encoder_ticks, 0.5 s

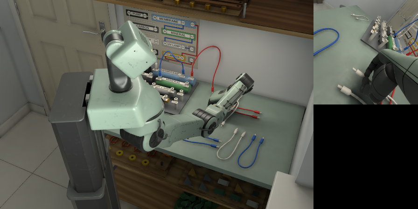R joints -47 51 47 34 -102 -93, 443 547 29, 5 -3 -100, -83 56 -6, 0, tips 23 47 129, 25 64 129, 8 52 81, -13 49 73. Torso joints 582. Base. Camera 137 -784 1249, -1 76 -65, 100 -3 -4
1511,2632,2583,2437,889,992,0,23,47,129,25,64,129,8,52,81,-13,49,73,582,0,0,2048

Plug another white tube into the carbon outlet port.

1511,2634,2586,2438,883,996,1,24,58,123,27,55,125,8,54,76,-13,52,68,582,0,0,2048
